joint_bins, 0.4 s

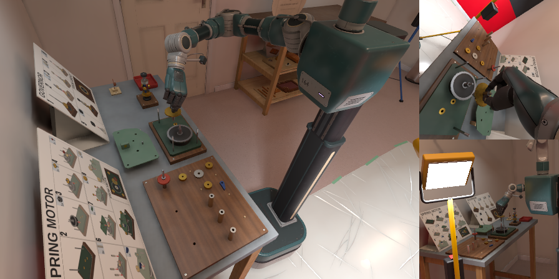R joints 58 70 -62 110 101 -56 -65, 500 -208 155, 33 -1 -94, 3 100 0, 0, tips 15 36 124, 16 57 125, 7 45 63, -10 43 56, -22 42 51. Torso joints 769. Base. Camera 658 471 671, -30 -65 -70, -93 36 7

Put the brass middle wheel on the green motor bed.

107 136 121 120 128 151 111 0 128 128 128 128 128 128 128 128 128 128 128 128 128 128 128 128 128 128 128
